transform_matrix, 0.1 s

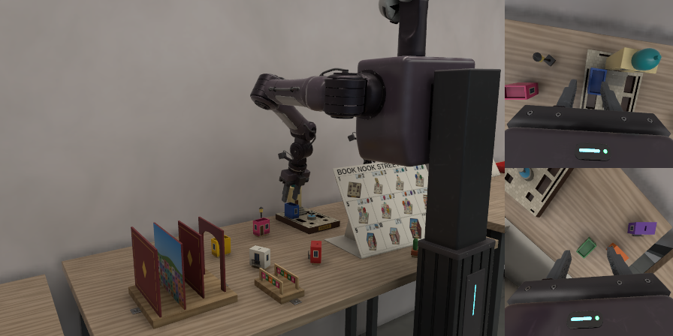R 478 -297 168, 14 16 -98, 72 -69 -1, 64. L 564 17 110, 32 1 -95, 5 -100 0, 42. Base. Camera -687 969 532, 83 -52 -19, -53 -85 -2
right matrix: 0.677 0.722 0.142 0.478 0.705 -0.692 0.156 -0.297 0.211 -0.005 -0.977 0.168; gripper: 0.064
left matrix: 0.945 0.050 0.323 0.564 0.048 -0.999 0.014 0.017 0.324 0.002 -0.946 0.110; gripper: 0.042
base: 0.000 0.000 0.000

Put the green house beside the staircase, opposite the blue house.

right matrix: 0.882 0.457 0.117 0.473 0.453 -0.890 0.061 -0.297 0.132 -0.001 -0.991 0.144
left matrix: 0.936 0.248 0.248 0.554 0.242 -0.969 0.056 0.056 0.254 0.008 -0.967 0.125
